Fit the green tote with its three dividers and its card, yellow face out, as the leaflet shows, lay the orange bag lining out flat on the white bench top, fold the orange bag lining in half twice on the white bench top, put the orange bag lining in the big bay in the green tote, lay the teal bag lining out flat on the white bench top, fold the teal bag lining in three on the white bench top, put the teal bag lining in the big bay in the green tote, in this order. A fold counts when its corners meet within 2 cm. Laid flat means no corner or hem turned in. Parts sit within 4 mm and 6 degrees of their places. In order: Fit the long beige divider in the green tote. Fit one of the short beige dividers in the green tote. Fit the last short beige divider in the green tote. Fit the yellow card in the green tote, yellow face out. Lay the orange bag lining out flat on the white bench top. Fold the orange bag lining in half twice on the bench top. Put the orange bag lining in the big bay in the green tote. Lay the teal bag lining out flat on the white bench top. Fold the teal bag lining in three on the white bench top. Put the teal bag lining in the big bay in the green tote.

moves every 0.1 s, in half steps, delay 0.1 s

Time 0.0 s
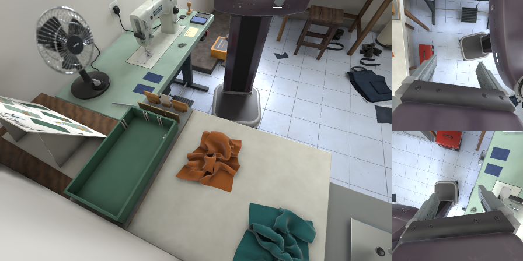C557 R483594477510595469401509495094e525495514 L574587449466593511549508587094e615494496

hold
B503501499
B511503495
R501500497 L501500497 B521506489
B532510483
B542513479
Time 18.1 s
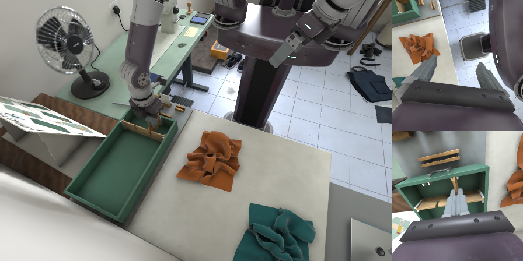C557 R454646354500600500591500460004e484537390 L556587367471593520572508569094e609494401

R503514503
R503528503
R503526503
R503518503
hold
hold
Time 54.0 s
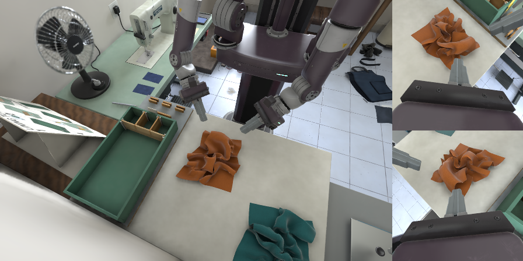C557 R501646356532569435410500456000e504546418 L535646342428567479472500596000e589542371

R503498503 Le501502502
hold
hold
R507524486 L493524498
R514548473497498500500 L482550494
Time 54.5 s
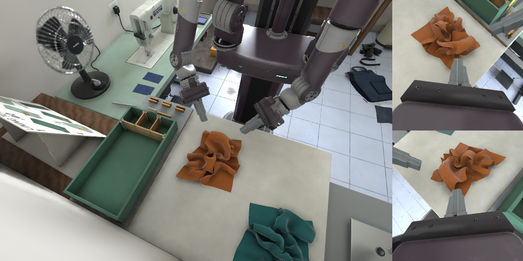C557 R501647356532568435410500456000e504548417 L534646342428566479472500596000e588543371

R516560466 L476562494
R514558467 L478560492
R510548481 L489550496
R505536496 L498536501
R503518503 L503518503
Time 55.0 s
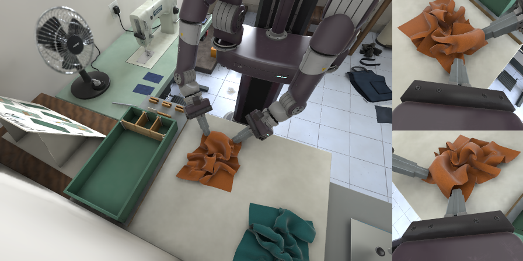C557 R504661348533568434411500455000e502559409 L529661340428566480472500596000e583556367

R501508504
Re497506497 Le506510508
hold
hold
R502508512 L535510502502502496500
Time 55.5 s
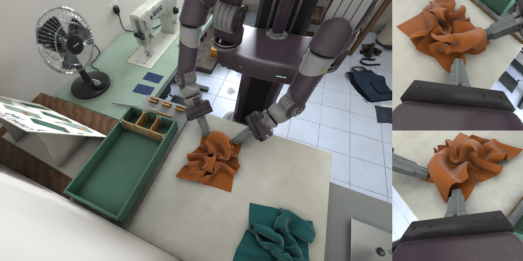C557 R504662348533567433411499455000e501560409 L529661341427565479472500596000e584557368

R502508524 L567510499503506495500
R504506533506498500500 L582508501503506495500
R507506539 L580506506503506495500
R514506548504496502500 L575506515502510493500
R522506560504494502500 L570506525502514493500
